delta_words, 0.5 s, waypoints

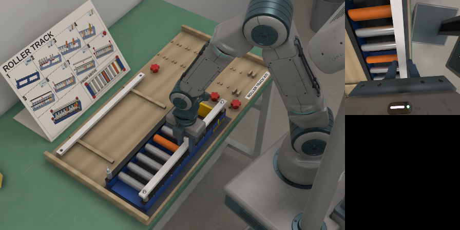R 0 1169 893, 0 100 0, 81 0 -59, 30. Base. Camera 2088, -3 76 65, 100 4 0

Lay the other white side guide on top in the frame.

R left 54 up 31 away 15 B500500500
